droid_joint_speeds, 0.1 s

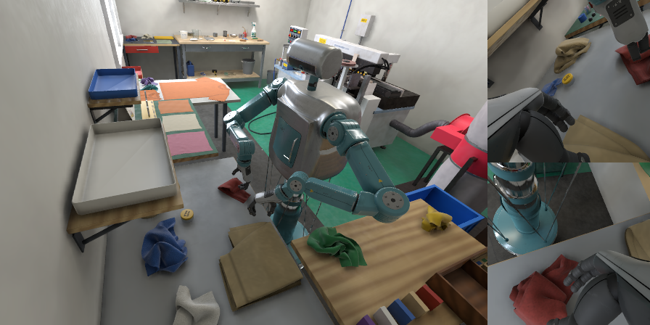R joints 62 5 -82 94 56 -98 -32, 364 -7 95, 29 -56 -78, -35 69 -63, 54, tips 15 12 124, 21 81 126, 4 81 125. L joints 8 73 -24 136 47 -54 27, 365 265 143, 0 0 -100, -88 48 0, 45, tips 15 -17 124, 21 -77 126, 4 -77 125. Torso joints 357. Base. Camera 721 805 860, -34 -73 -59, -92 37 7

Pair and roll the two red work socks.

[-0.12, 0.38, 0.35, 0.23, 0.29, 0.27, -0.21, 0.43, 0.000, 0.000, 0.000, 0.000, 0.000, 0.000, 0.000, 0.000, 0.000, 0.00, 0.00, 0.00, 0.00, 0.00, -0.01, 0.00, 0.53, 0.000, 0.000, 0.000, 0.000, 0.000, 0.000, 0.000, 0.000, 0.000, 0.000, 0.000, 0.000, 0.00]
